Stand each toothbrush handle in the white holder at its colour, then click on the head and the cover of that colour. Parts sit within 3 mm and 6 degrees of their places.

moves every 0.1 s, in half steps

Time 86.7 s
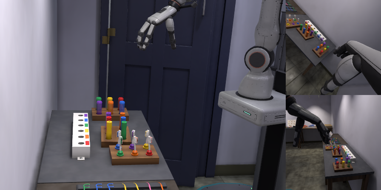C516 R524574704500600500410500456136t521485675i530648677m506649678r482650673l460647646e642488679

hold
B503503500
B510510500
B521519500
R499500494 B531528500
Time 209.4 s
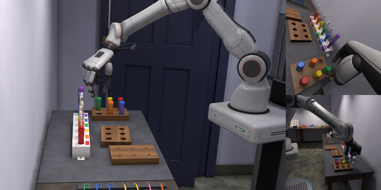C516 R458623665500600499435499424027t522533676i521601678m509561605r486557594l470556585e561513656

hold
hold
R501508498t500503500i500495500
R501520498
R504532498t500503500
R504534498t500503501i500495500
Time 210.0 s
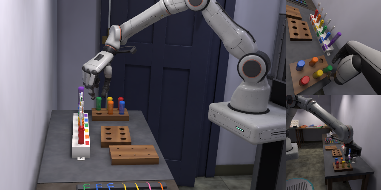C516 R458628665500600500435500424022t522536676i521597678m509561605r486557594l470556585e560515656

R503528500
R500516500t500503500i500495500
R503506500t499505500i500495500
R503500500t499505500i500495500
Rt500504500i501495500
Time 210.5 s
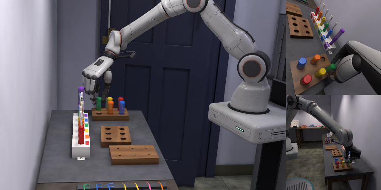C516 R458632665500600500434500424013t521541677i522590678m509561605r486557594l470556585e558517657

Rt500505500i500495500
Rt500505500i500495500
Rt500505500i500495500
Rt501503499i501496499r500500499
R501494498t501508497i502491497m500500496r500501496l500500497
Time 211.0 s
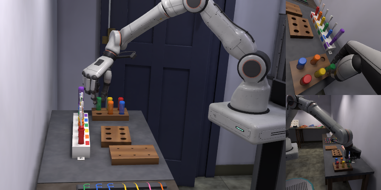C516 R458632665500600500434500424007t521545677i522585679m509561605r486557594l470556585e558516657

R501476498t501514495i502486494m500499495r500500496l501500496
R502452494t501515495i502486495r500500496
R499430474t501516496i502486496m500500495r500500496l501501496
R495422452t501515496m500500495r500500496
R493422435r500501496l501501497
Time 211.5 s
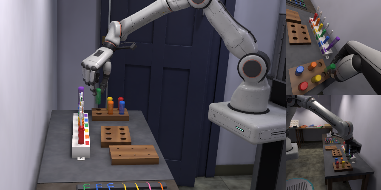C516 R457619660499600500434499424006t522546676i522584678m509561598r486557587l470557579e562511653

R491430424i502485495m500500496r500501496l500501497
R490438419m500500496r500501496l500501497
R489442413
R489446413m500501496r499501497l500501497
R488448412
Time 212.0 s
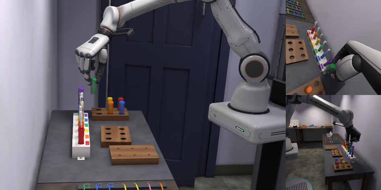C516 R454603637500600500434500424006t522546676i522584678m510562592r486558582l470558575e567505643

R488448412
R488450412m499502498r500502498l500501499
R488450412
R489454410
R488462415
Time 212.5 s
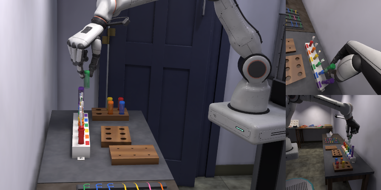C516 R450590613500600500435500424007t522546676i522584678m509564589r486560580l469559572e569502634

R490474426
R495490449
R498504469
R499506487
hold
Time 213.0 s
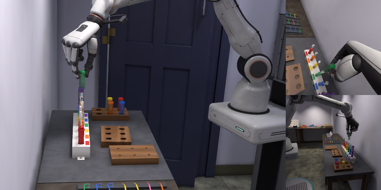C516 R448588600500600500435500424007t522546676i522584678m509564589r486560580l469560572e568503630

hold
hold
hold
hold
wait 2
R502524504499500502500
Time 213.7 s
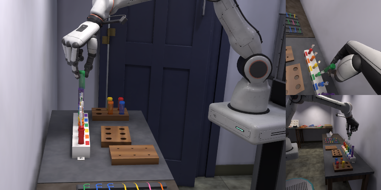C516 R448588601499600500435499424007t522546676i522584678m509564589r486560580l469560572e568503630

R502548507496500505500
R503550502
R505532496
R505514494
hold
